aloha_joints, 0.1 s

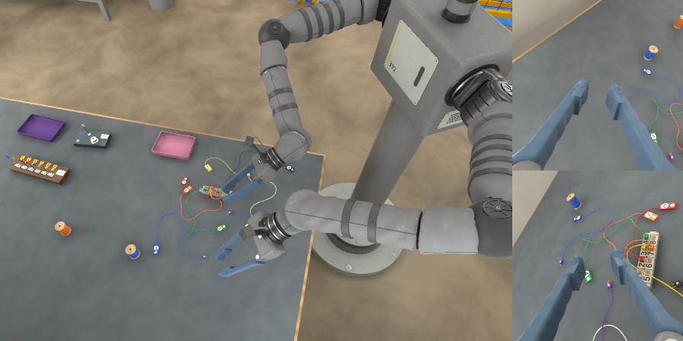R joints 84 5 -113 90 43 -84 -25, 663 81 88, 86 10 -50, -10 -93 -36, 36. L joints 110 49 -126 97 -144 46 64, 732 319 186, 77 0 -64, 0 -100 0, 26. Camera 730 610 1016, -16 -52 -84, -95 31 -2
[1.916, 0.860, -2.204, 1.697, -2.519, 0.804, 1.112, 0.21, 1.470, 0.092, -1.970, 1.577, 0.752, -1.474, -0.432, 0.29]

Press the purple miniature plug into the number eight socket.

[1.916, 0.860, -2.204, 1.697, -2.519, 0.803, 1.112, 0.21, 1.503, 0.033, -2.105, 1.535, 0.666, -1.388, -0.661, 0.29]
